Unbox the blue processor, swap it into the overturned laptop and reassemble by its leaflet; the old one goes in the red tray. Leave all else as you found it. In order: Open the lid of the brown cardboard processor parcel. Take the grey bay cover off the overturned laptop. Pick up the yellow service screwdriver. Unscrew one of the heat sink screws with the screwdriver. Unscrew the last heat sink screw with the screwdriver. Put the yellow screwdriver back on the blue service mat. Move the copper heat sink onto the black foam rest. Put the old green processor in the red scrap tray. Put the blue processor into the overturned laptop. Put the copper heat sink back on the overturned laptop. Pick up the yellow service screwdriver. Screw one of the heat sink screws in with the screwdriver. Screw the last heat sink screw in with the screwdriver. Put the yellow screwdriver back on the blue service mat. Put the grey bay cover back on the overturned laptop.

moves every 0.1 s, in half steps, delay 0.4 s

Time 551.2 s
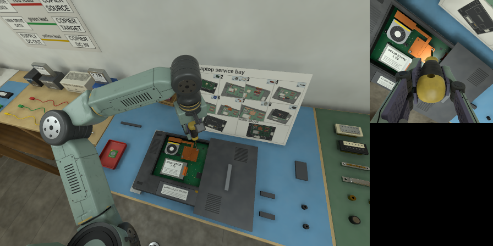C557 R496628325500600500585500553031e409590311

R502500495500382500500e503502501
R503500497500386500500e503498501
R504500499500382500500e504494499
R504498499500384500500e503500501
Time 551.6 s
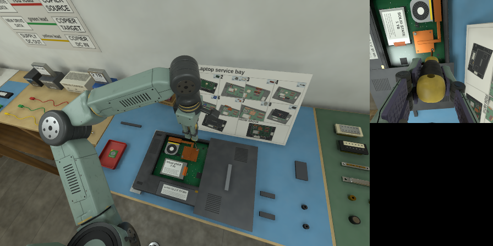C557 R495628324500600500515500599031e409591311

R504500499500384500500e505502502
R504500501500384500500e503502503
R504500501500382500500e503502503
R503500501500382500500e504506505
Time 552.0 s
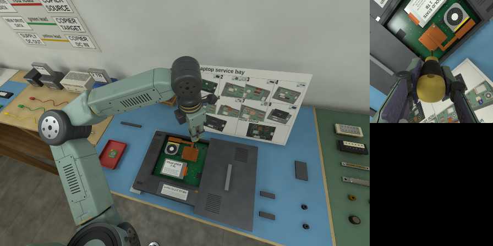C557 R496628324500600500435500576031e410591312

R503500503500384500500e503502503
R503498503500384500500e501496497
R501498504500386500500e502500499
R499500504500384500500e499488492
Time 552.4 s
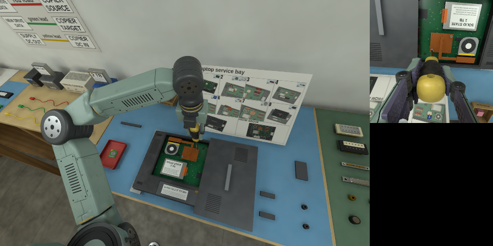C557 R497628324500600500400500500031e411591312

R499500504500384500500e500488494
R499500503500392500500e498482488
R501502502502432499500
R500506500
